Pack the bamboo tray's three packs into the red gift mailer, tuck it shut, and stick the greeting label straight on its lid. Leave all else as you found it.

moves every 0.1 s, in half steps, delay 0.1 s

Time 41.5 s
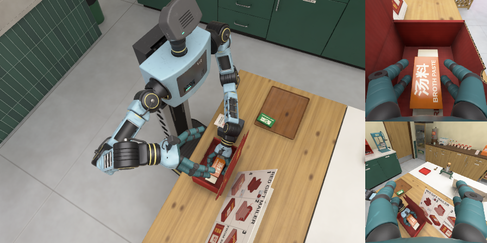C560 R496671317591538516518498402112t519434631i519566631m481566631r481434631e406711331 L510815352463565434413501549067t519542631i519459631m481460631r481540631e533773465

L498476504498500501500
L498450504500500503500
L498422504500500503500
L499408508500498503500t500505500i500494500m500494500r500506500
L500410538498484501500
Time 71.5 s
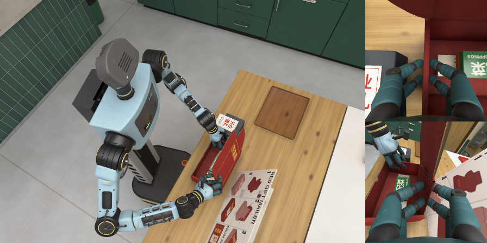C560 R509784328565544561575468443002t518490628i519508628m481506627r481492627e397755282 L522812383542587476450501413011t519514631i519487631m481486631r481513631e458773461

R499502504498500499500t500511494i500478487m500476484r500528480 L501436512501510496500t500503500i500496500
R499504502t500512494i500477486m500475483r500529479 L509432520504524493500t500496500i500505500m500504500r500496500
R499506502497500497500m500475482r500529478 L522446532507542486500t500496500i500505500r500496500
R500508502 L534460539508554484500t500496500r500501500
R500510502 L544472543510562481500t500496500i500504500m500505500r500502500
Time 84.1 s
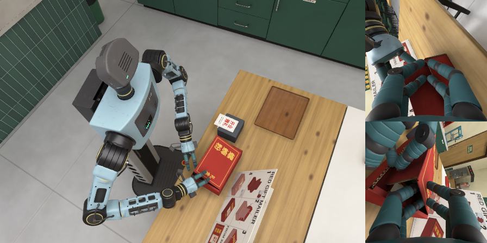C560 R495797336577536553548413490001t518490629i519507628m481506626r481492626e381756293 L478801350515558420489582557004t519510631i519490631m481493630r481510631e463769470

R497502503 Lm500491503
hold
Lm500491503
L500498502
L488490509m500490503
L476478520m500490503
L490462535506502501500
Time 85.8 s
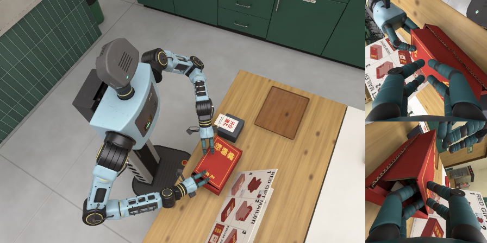C560 R494798337577536553548413491003t519489629i519508628m481507626r481492627e380756293 L501784362505577436494564576004t519510631i519490631m481490631r481510631e485756472

Rt500495500i500505500m500504500r500495500 L515530492
R500496502t500492500i500511501m500511503r500490502 L499522502
R498496500t500491501i500513502m500515505r500489503
R488492493t500492501i500510502m500511504r500493503
R477490483t500495501i500505501r500496502
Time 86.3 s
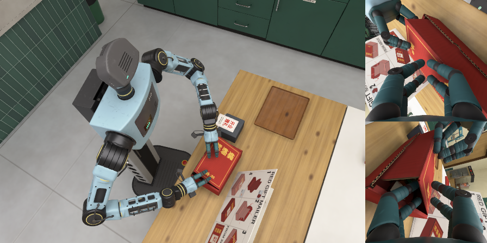C560 R494797336577537553548413491025t518478630i519519630m481519629r481481629e380755292 L505788360505577436494564576002t519509631i519490631m481490631r481510631e486757470

R465486474i500500501m500501501
R457482467t500508498i500489497m500490498r500509498 Lt500502501
R451476461t500510498i500487497m500488497r500511497
R446468456t500510498i500487496m500488496r500512496 L499502502t500503501
R443452454t500497502i500507502m500507502r500493502 L493512504
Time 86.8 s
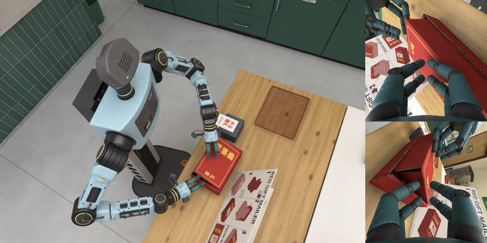C560 R486793329576537553548413491015t518482629i519513629m481513629r481487629e373749292 L505788360505577436494564576003t519509631i519490631m481490631r481510631e486757470

R446440458i500511503 L487522507
R456442465 L484532510
R467454475 L484536510t500503501
R480474486 L484540512
L486542510
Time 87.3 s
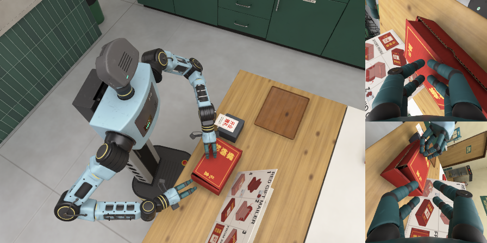C560 R476783321576537553548413491027t518478631i519521631m481522631r481479631e362739295 L502794362505577436494564576003t518510631i519490631m481490631r481510631e483758471

L488544509
L491542506
L493534506
L495524503
L497514503r500501500
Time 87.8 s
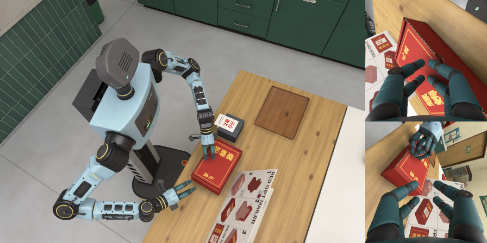C560 R476782320577537553548413491028t518478631i519522631m481522631r481478631e361739296 L500803363505576436494564576004t518510631i519490631m481490631r481509631e480760473

L499506502
L497486505t500505502r500504501
L497462511r500505502
L498432519t500505502
L498416523t500499500r500501501
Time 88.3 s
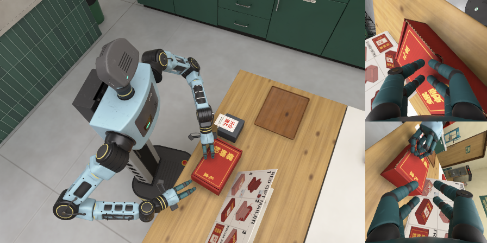C560 R476782320577537553548413491028t518478631i519522631m481522631r481478631e361739296 L500800364505577436494564576006t518512632i519490631m481490631r481510631e480759474

R499498502 L497420521t500498499
L498438517t500497499r500499500
L498462509
hold
hold
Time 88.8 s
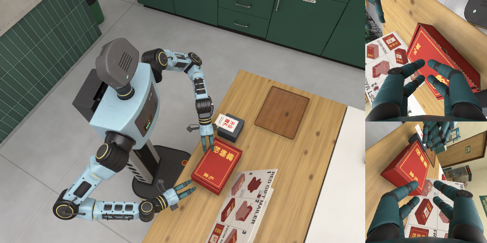C560 R476782320577537553548413491028t518478631i519522631m481522631r481478631e361739296 L500786368505577436494564576004t518510631i519490631m481490631r481510632e483755478

hold
L499500502
L499500506t500506500i500495500m500495500r500505500
L499504523494498499500t500507500i500493500m500494500r500507500
L503508545485494498500i500494500m500494500
L504514575474490496500
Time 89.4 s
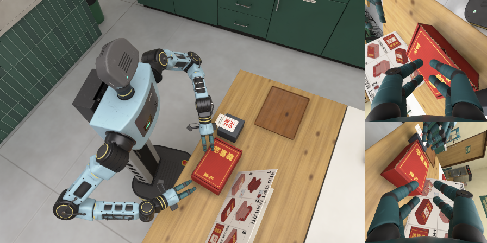C560 R476782320577537553548413491028t518478631i519522631m481522631r481478631e361739296 L500786370506575435493566575013t518515631i519486631m481486631r481514632e482754479

L505520602466486496500
L503522621459484494500
L502522623457486492500
L501516595466490494500e490378558
L506510566478490495500e511412526
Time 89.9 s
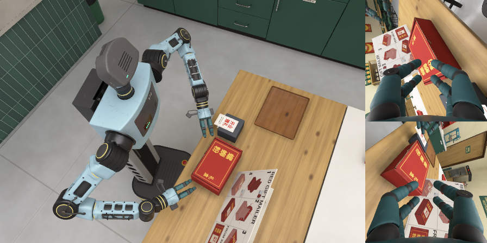C560 R476782321577537553548413491028t518478631i519522631m481522631r481478631e361739296 L500790392515555418490583554017t518517631i519483631m481483631r481517632e470734502

L510508541486492495500e519444510
Re500502500 L508508533491492496500e521456501
L504506532491494498500e515466501
L502506533491496498500
L499506531489496499500
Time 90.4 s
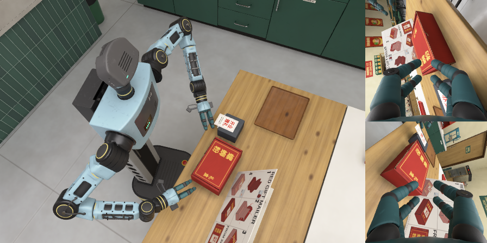C560 R476782321577537553548413491028t518478631i519522631m481522631r481478631e361739297 L502791401522546414490589545017t518517631i519483631m481483631r481517632e473720506

L499506529489496499500
L499506531489496499500
L502512557482494494500
L504520592471488491500
L505524612464486488500
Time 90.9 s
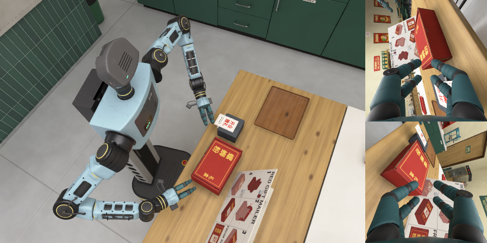C560 R476782320577537553548413491028t518478631i519522631m481522631r481478631e361739297 L503793410526536410491593535017t518517631i519483631m481483631r481517632e471717507

L503522613462486489500
L504518592468488489500
L504512567477490491500
L501508539486494495500
L500504516493496498500
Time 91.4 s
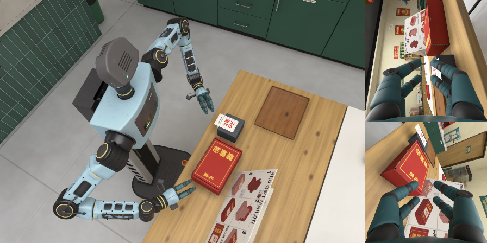C560 R476782321577537553548413491028t518478631i519522631m481522631r481478631e361739297 L504796430536512407496599512017t518517631i519483631m481483631r481517632e470719507

hold
L500500500
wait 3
L500500498
L499500496
hold
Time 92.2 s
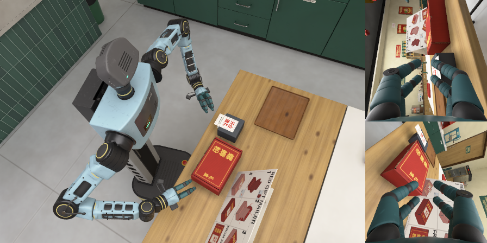C560 R476782321577537553548413491028t518478631i519522631m481522631r481478631e361739297 L504797432537510408496599510017t518517631i519483631m481483631r481517632e470720507

hold
hold
L501518498
L504538493
L508556490
L511558485e534550469
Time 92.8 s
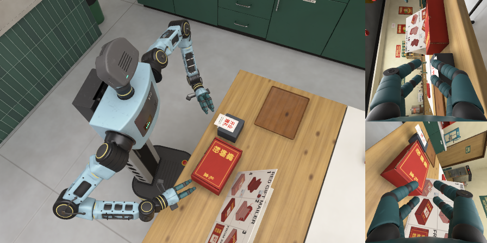C560 R476782321577537553548413491028t518478631i519522631m481522631r481478631e361739297 L504800431537510408496599510017t518517631i519483631m481483631r481517632e472723506

L515544478
L517524469
L520510464502500501500
L521502462
L522500464
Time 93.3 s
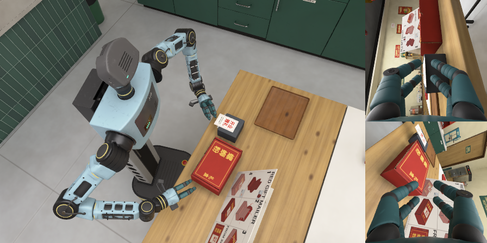C560 R476782321577537553548413491028t518478631i519522631m481522631r481478631e361739297 L508808426537510408496599509017t518517631i519483631m481483631r481517632e478731500

L519500469
L511500479
L505498488
hold
Lt500495500i500506500m500506500r500494500
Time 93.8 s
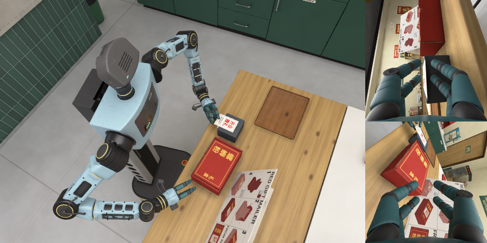C560 R476782321577537553548413491028t518478631i519522631m481522631r481478631e361739297 L512808420537511408496599510017t518517631i519483631m481483631r481517632e479732499

hold
Lt500495500r500494500
Lt500494500i500506500m500506500r500493500
Lt500495500i500506500m500506500r500494500
Lt500494500i500506500m500506500r500494500
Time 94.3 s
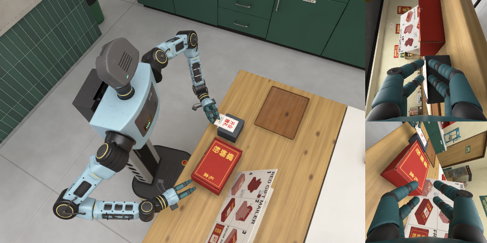C560 R476782321577537553548413491028t518478631i519522631m481522631r481478631e361739297 L512808420537511408496599510005t518511631i519489631m481489631r481510632e479732499

L498498500t500498499i500503499m500503499r500496499
L498488500t500496497i500507496m500507496r500492496
L498476500t500497498i500505497m500506497r500493496
L498468500i500504498m500505498r500494497
L497464503m500505498
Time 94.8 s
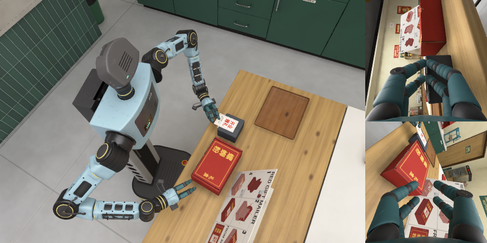C560 R476782321577537553548413491028t518478631i519522631m481522631r481478631e361739297 L512807419537511408496599510000t518507630i519494630m481493631r481507632e479731499

L495458503
L495450503r500495498
L496448501
L496452501
L496468501
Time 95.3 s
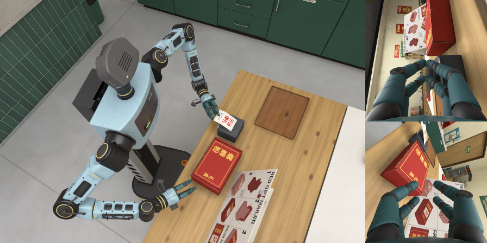C560 R476782321577537553548413491028t518478631i519522631m481522631r481478631e361739297 L511797420537511408496599510000t518507630i519494631m481493631r481506631e475724504

hold
hold
hold
Lt500498499i500503498
hold
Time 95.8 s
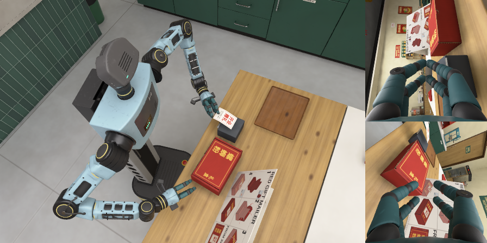C560 R476782321577537553548413491028t518478631i519522631m481522631r481478631e361739297 L511793420537511408496599510000t518507630i519494631m481493631r481506631e473721505

hold
hold
hold
R518504508498496509500t500506500i500496500m500495500r500505500e524504471 L495492481
R541510517495494520500i500495500e554504435 L490484459
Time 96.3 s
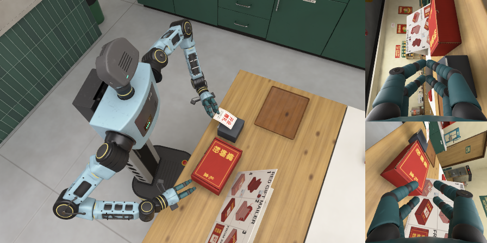C560 R476782321577537553548413491028t518478631i519522631m481522631r481478631e361739297 L511793420537511408496599510000t518507630i519493630m481493631r481506631e473721505

R564516525491490529500t500506499m500495500r500505500 L486476434
R577520528488490536500t500506499i500495500m500495500r500505500e632480375 L482474420
R583522529483490539500t500506500i500495500m500495500r500505500e642510409 L479470406
R589524525480492542500i500495500m500495500r500505500e640562465 L477466397501500504500
R587522526479494540500t500503500i500495500m500495500r500505500e635588506 L474464387502502508500
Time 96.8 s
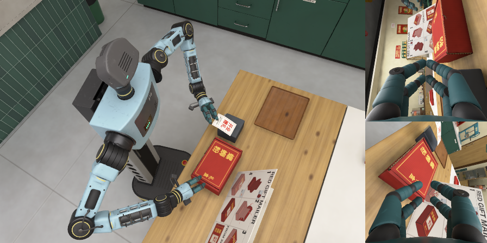C560 R489786327563555555565424500012t518487631i519515631m481515631r481485631e382739277 L508789406537511408496599510000t518507630i519493630m481493631r481506631e475724504

R572516525481494533500t500504498i500495498m500494498r500506498 L472466379506504517500
R553510522485496524500t500501500i500499500m500499500r500501500 L472472371509506527500e544544454
R528504514t500504499i500495498m500494498r500506498 L468482364512506530500e558550436
Rt500508497i500487495m500488495r500512495 L466494364512506530500i500503499e568552417
Rt500499501i500500501m500501501r500499501 L466504372510506524500e571546404
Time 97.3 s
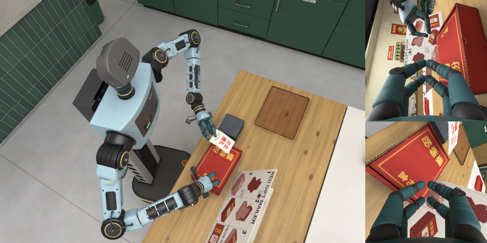C560 R503790331546574549580442512003t518491631i519510630m481509630r481491630e405753280 L503783379533520408483597514000t518507630i519493630m481493631r481506631e484733495

R498498500 L471510390509504520500
L477510415507502513500
L484510444504502509500
L493506471
hold
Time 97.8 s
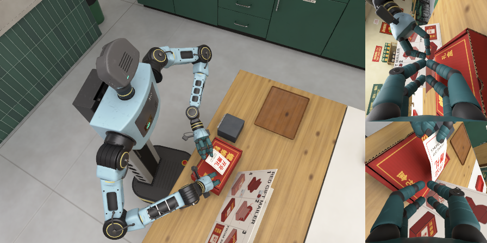C560 R503790331546574549581442512003t518491631i519510631m481510631r481490631e406753280 L498784356527529408470593520000t518507630i519493630m481493631r481506631e496741477

hold
hold
Li500504499
hold
hold
L499498502
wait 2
L497512503500496500500
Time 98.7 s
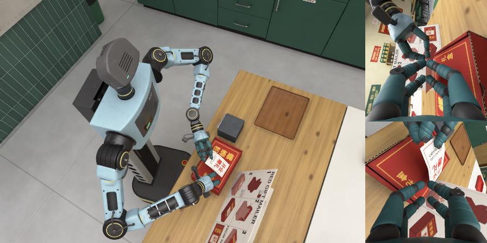C560 R503790331546574549581442512003t518490631i519510631m481510631r481490631e405753280 L498785355527529408469593521000t518507630i519494631m481493631r481506631e497741475

L495526503500492500500
L493534504500492500500
R499498504 L493530504
R511502520500498500500 L491528506
R524504537 L490526509
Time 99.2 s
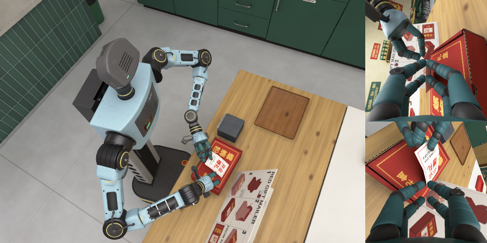C560 R503790331546574549581442512003t518490631i519510631m481510631r481490631e406754280 L497790355530529409468593519000t518507630i519494631m481493631r481506631e495744474

R536506555498498500500 L490528509
R543506566 L492528508
R546508569 L493520504
R543512566 L495510503
R531524550
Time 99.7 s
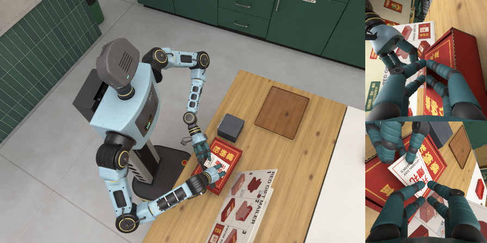C560 R511792343545575549581442513003t518490631i519510631m481510631r481490631e416760287 L495796357530529409468593519000t518507630i519494631m481493631r481506631e493748474

R518534531500498498500
R508540515
R499538504
R498534500
R498528499
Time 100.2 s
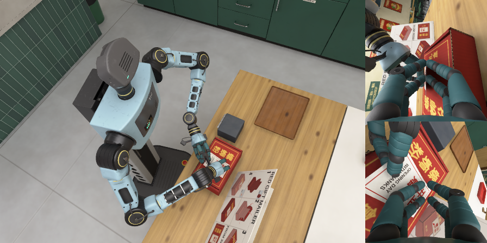C560 R516799350545574549580442514003t518490631i519510631m481510631r481490631e421764293 L495796357530529409468593519000t518507630i519494631m481493631r481506631e492748474

hold
R498512500r500493503
Rr500491504 Li500503498
R500508500r500489505 Lt500499499
Rr500487506 Lt500501500i500500499m500502499r500498498
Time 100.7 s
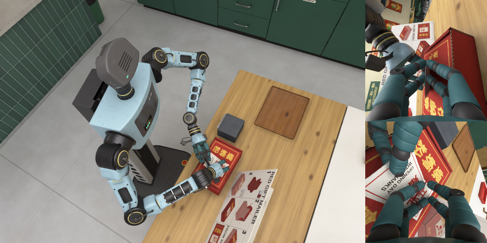C560 R516802350546574549580442514003t518490631i519510631m481511632r481497627e420765293 L495796357530529409468593519000t518507630i519494631m481493631r481507632e492748474

Rt501499499r500485506 Lt500505500i500495500m500497499r500503499
Rr500484506 Lt500507501i500492501m500493500r500506500
Rr500482507 Lr500506500
Rr500481507 Li500496501r500506500
Rr500479507
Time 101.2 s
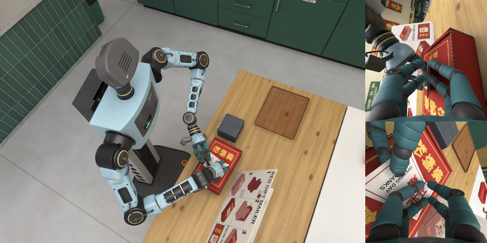C560 R516802350546574549580441514004t519490631i519510631m481511632r481497628e420765293 L495796357530529409468593519009t518513631i519487631m481488631r481512631e492748474

Rt499500501r500478508 L497500503r500503499
Rr500477508 L495500503
Rr500475508 L491500506
Rr500474508 L487498507r500498499
Rr500473508 L484498510
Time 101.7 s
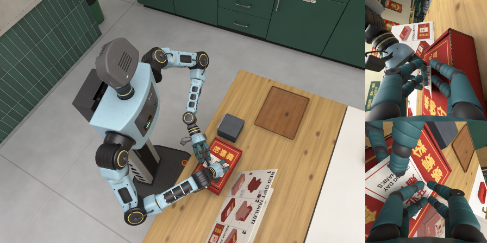C560 R516801350546574549580441514004t518489631i519510631m481511632r481496629e420765293 L495796357530529409468593519012t518514631i519486631m481486631r481518631e492748475

Rr500472508 L480498511r500495499
Rr500471507 L477498514r500493498
Rr500470507 L473498515r500492498
Rr500473506 L475498516r500492497
L477500514r500492497
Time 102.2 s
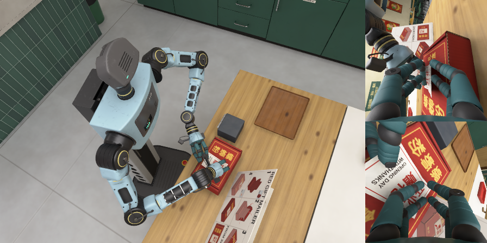C560 R516801350546574549580441514004t518490631i519510631m481511631r481494630e420765293 L492796359530529409469593519012t518514631i519486631m481486631r481518632e491748476

Rr500472506 L483500513
Lr500494497
Rr500471506
Rr500470506 Lr500499500
Rr500469506 Lr500501501
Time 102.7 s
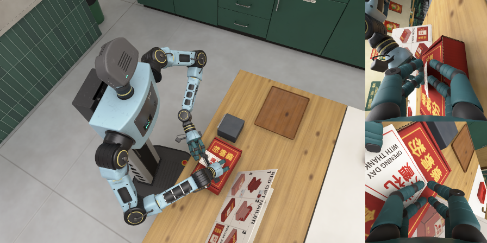C560 R516801350546574549579441514004t518490631i519510631m481511631r481494630e420765293 L489796361530529409468593519012t518514631i519486631m481486631r481510629e490748478

Rr500468506 Lr500502501
Lr500502501
Rr500467506 L501500498r500503501
Rr500466506
Lr500503501
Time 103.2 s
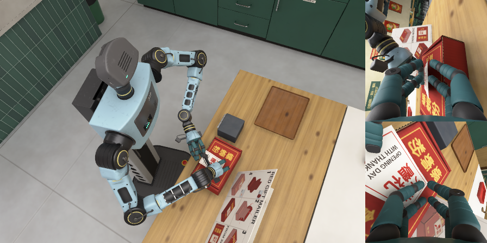C560 R516801350546574549579441514004t518490631i519510631m481511631r481493630e420765293 L489796361530529409468593519012t518514631i519486631m481486631r481512630e490748478

Rr500465506
Rr500464506
hold
Rr500463506 Lr500501500
L498500500
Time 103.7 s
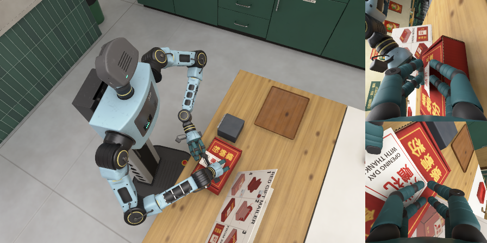C560 R516801350546574549579441514004t518490631i519510631m481511631r481493630e420765293 L489796361530529409468593519012t518514631i519486631m481486631r481514631e490748478

Rr500462506 L493500504
Rr500461506 L489500507
L487500507
Rr500460506 L489500507
Rr500460505
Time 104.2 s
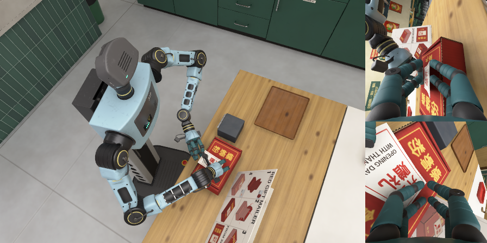C560 R516801350547574549579441514004t518490631i519510631m481511631r481493630e420765293 L487796362530529409468593519012t518514631i519486631m481486631r481515631e489748478

Lr500499500
Rr500459505
hold
hold
R496500501r500459505 Lt500495500i500506500m500505500
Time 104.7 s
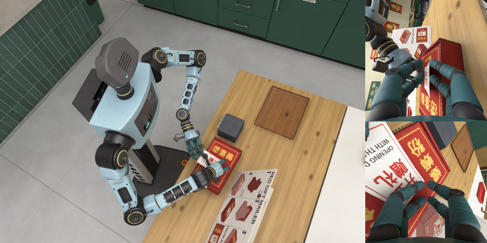C560 R516801350547574549579441514004t518490631i519510631m481511631r481492630e420765293 L486796362530529409468593519012t518514631i519486631m481486631r481514631e489748479

R494482501
R493470504r500459504 Lt500495500i500506500m500505500
R489468505 L500498498t500495500i500506500m500505500r500501500
R489476505r500474501 L510496491t500495500m500505500
R492488502r500486500 L523496484t500499499i500503499m500502499r500497499
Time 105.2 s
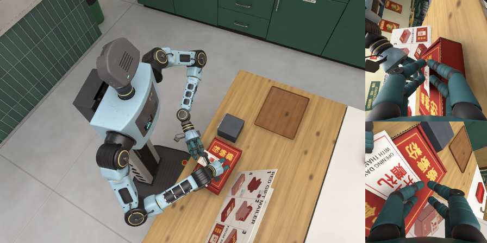C560 R516796350546574549580441514004t518490631i519510631m481511631r481470635e421764292 L487796362530529409468593519000t518508631i519492631m481491631r481514631e489748479

Rr500497500 L534496477t500497497i500507496m500506497r500492497
Rr500506500 L537498474t500498498i500505497m500502498r500495499
Rr500512500 L534500477
Rr500520498 L526504481
Rr500523496 L514504490
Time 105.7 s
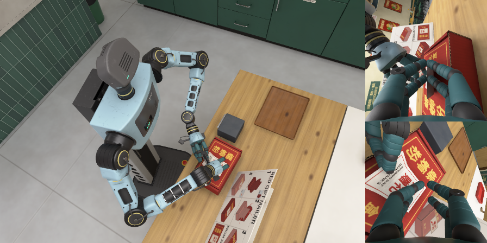C560 R515795350545574549580442514004t518490631i519510631m481511631r481465636e421764292 L494795358530529409468593519000t518507630i519494631m481495630r481510630e492748476

Rr500519496
hold
Rr500506498 L498500500
hold
hold
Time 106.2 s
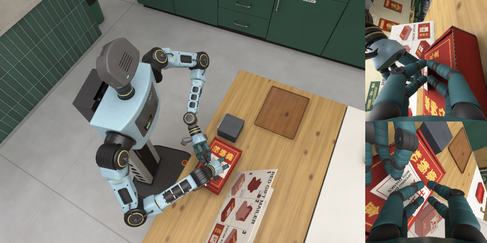C560 R515795350545574549580442514004t518490631i519510631m481511631r481488632e421764292 L496796356530529409468593519000t518507630i519494631m481495629r481510630e492748474

hold
R498500500 L496500501
L494500501
hold
hold
hold
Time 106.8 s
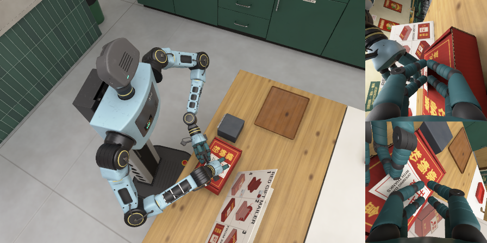C560 R515795350545574549580442514004t518490631i519510631m481511631r481490631e421764292 L495796356530529409468593519000t518507630i519494631m481495629r481510630e492748474

R498508500 L493498504
R496518501500502500500 L487498507t500498499i500503498
R496524501
R497524503 L493500504
R497524503 Lm500501500
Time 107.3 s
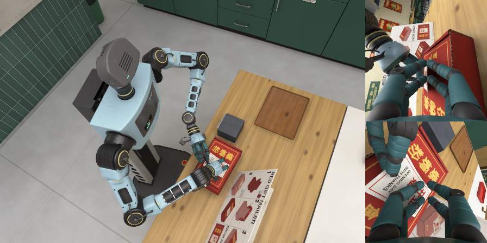C560 R515798350546574549580442513004t518490631i519510631m481511631r481490631e420764292 L494796357530529409468593519000t518507630i519494630m481495629r481510630e492748475

R498524500
R498522500
R498520500
R498518500r500494503
R500512500500500502500r500491504
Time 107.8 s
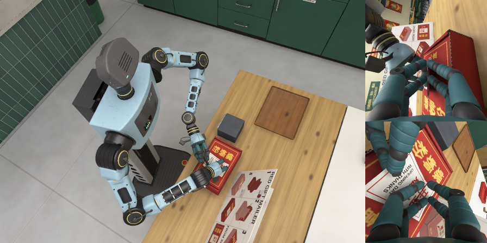C560 R514802350546574549580442513004t518490631i519510631m481511631r481498627e419765293 L494796357530529409468593519000t518507630i519494630m481495630r481510630e492748475

Rr500488506 Lr500498499
Rr500486506
Rt501499500r500484507
Rr500482507
Rr500480508
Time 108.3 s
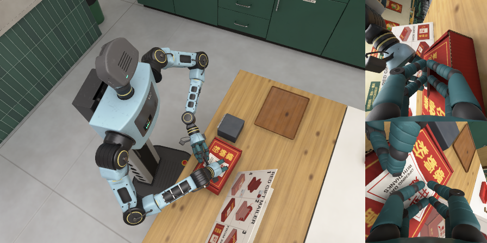C560 R514802350546574549580442513003t519490631i519510631m481512632r481498627e419765293 L493796357530529409468593519000t518507630i519494630m481495630r481510630e492748475

Rr500478508
Rr500477508
Rr500475508
Rr500474508
R500512500r500472508
